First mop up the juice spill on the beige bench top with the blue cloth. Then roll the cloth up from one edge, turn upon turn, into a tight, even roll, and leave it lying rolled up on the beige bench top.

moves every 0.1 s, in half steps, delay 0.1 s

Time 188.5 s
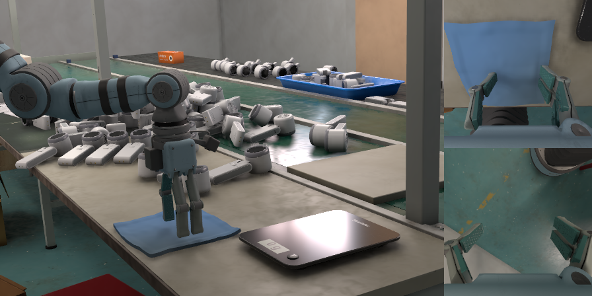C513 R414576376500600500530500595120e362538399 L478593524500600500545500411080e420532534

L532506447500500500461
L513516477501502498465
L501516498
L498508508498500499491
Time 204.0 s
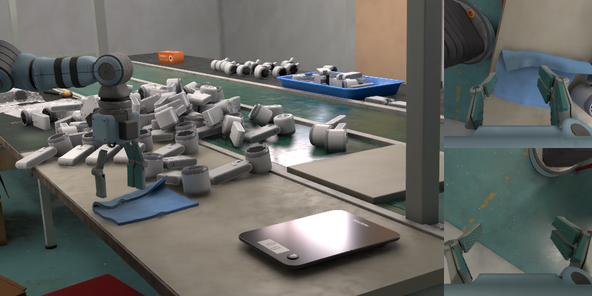C513 R414561376500600500530500595120e362523399 L446588567495600499551503586077e390527579

L500500500505382503500
L500500500506382501500
L497500501506388501492
L485500503504418497500
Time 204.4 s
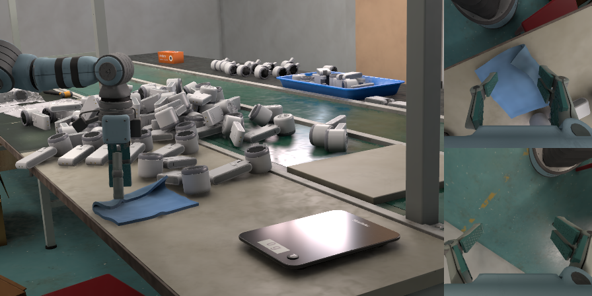C513 R414561376500600500530500595120e362523399 L446588567495600499470499595073e390527579

L474500506503452495487
L467502509502470492500
L469502510501474494500
L480502507
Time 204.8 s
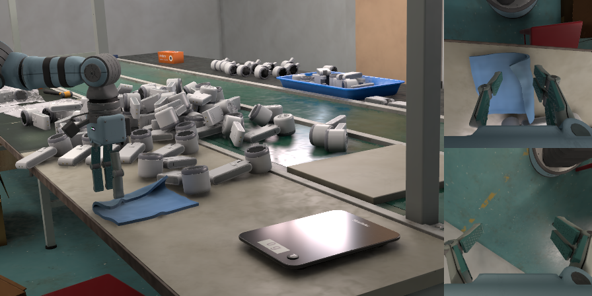C513 R414561376500600500530500595120e362523399 L441588569500600500444500583060e383525585

L492500502500494500500
L500500500
hold
L500502500
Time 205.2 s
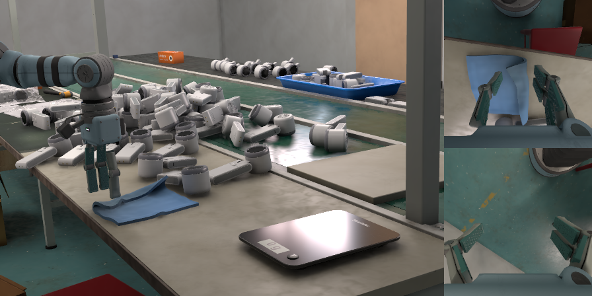C513 R414561376500600500530500595120e362523399 L440588569500600500442500581060e382525586

L498514499498496499500
L498526499497494498500
L498528499497494496500
L500522500497498496488
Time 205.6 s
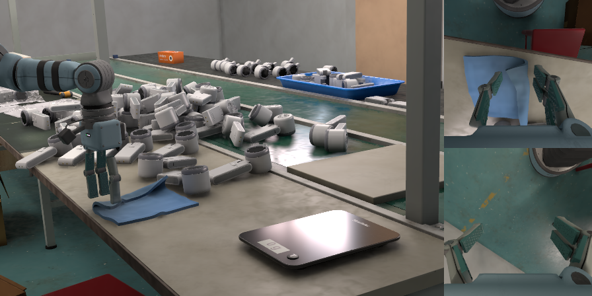C513 R414561376500600500530500595120e362523399 L440593569502600498439502579060e381526584

L496512503
L494504506497500498479
L492498510
L491498511498500499490
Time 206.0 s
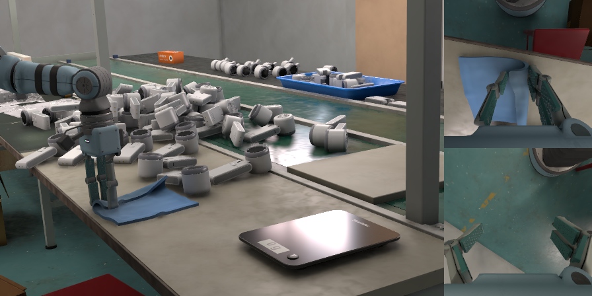C513 R414561376500600500530500595120e362523399 L439594570503600497439504579037e380525586

L491498511500500500490
L494500510502500501490
L495500509502500501490
L493500508503500502490
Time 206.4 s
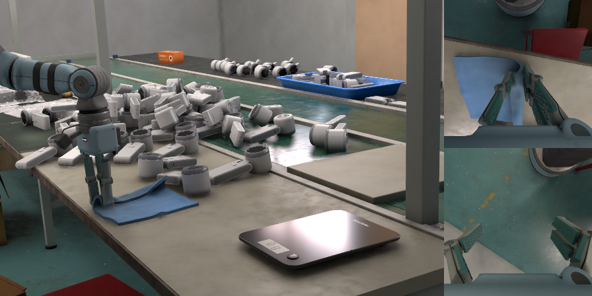C513 R414561376500600500530500595120e362523399 L437594572502600497439504579017e379524588

L493500508505500503500
L494500506504500505500
hold
L499500502502500501500
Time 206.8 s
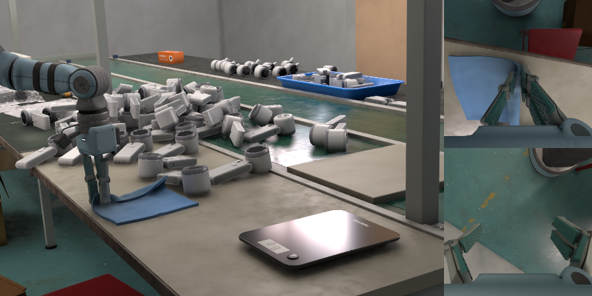C513 R414561376500600500530500595120e362523399 L436594573500600500439500579010e379524588

hold
hold
L501498498513500510497
L502496497526500519500
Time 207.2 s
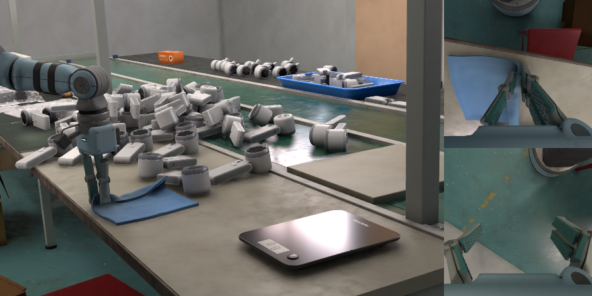C513 R414560376500600500530500595120e362523399 L436594573496600506439493579007e380525586

L504494493532500525500
L505494491534500526500
L508494490535500524500
L507494488537500525500
